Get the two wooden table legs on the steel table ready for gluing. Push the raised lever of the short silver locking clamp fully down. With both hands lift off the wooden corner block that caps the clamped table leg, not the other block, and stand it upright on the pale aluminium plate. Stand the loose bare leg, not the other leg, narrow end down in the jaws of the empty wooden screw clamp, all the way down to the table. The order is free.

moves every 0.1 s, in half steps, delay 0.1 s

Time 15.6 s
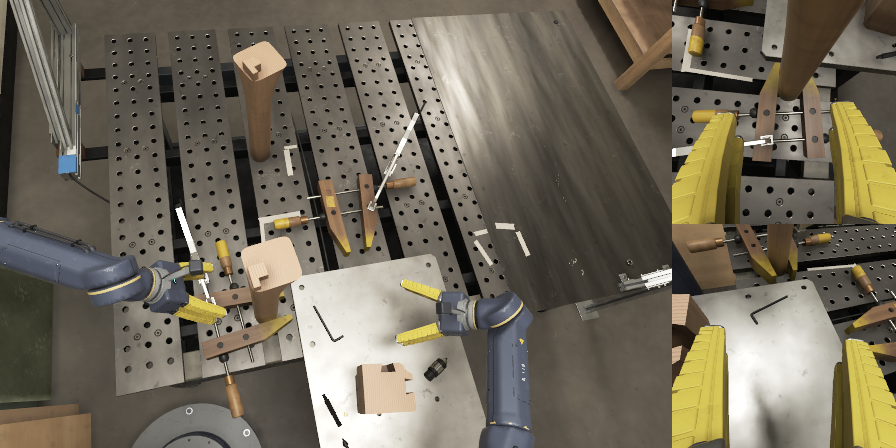C566 R575750301422561514515497599104e592695213 L466742308562578512536485408094e345701317

R465476544502508511500 L502486613513488487500e481504493
R462476545502508511500 L503486614513490487500
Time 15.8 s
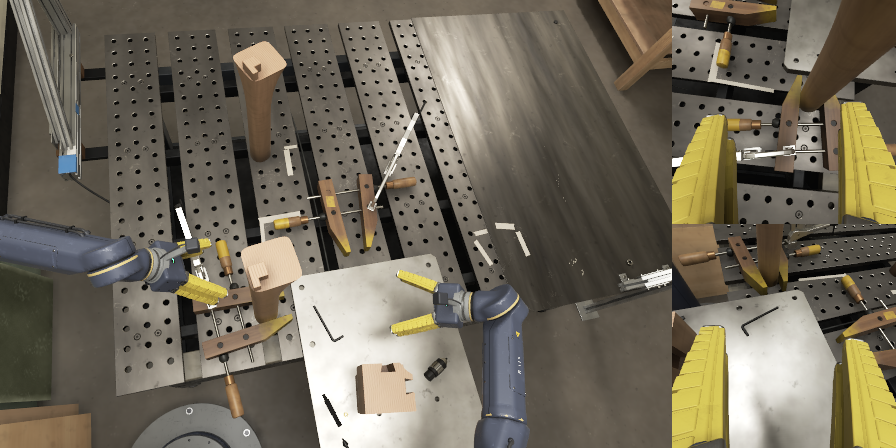C566 R572747304420558516517497599104e591696216 L466740318564575516539487409101e342701316

R463476543501506513500 L502484615513490487500
R461476542502506511500 L502486615513488487500
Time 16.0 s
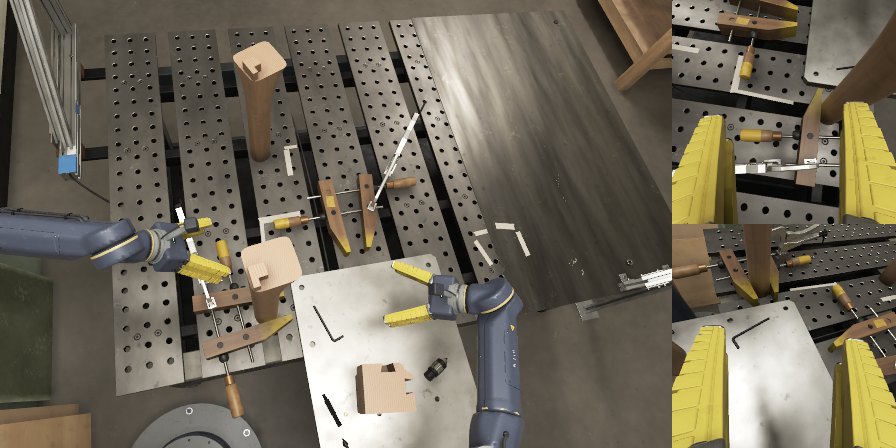C566 R568744310418554519520497598104e590696218 L466738333567570523542489410104e340701316

R460476541502506511500 L503486614513488487500
R459476538502508511500 L504486612515488488500e511508502
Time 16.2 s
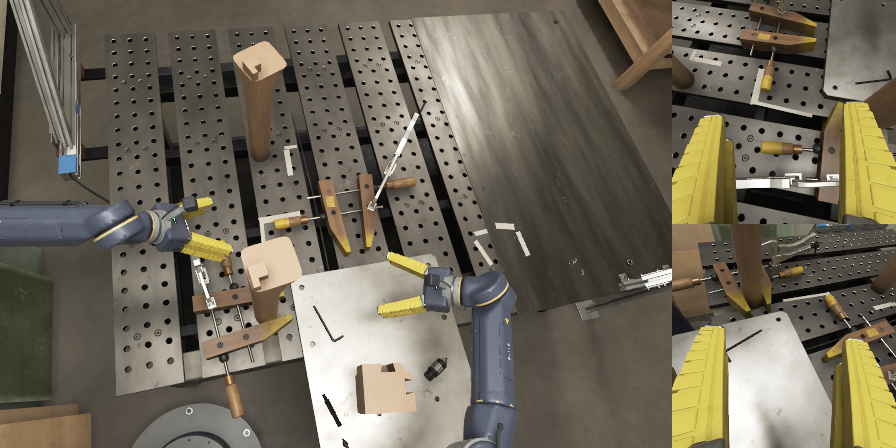C566 R563742315416550520522497597104e588697221 L466737345569566529545491411104e340702315

R458476540502508511500 L503484614515488488500e516506505
R458476540502506511500 L503486614515488488500e520510506
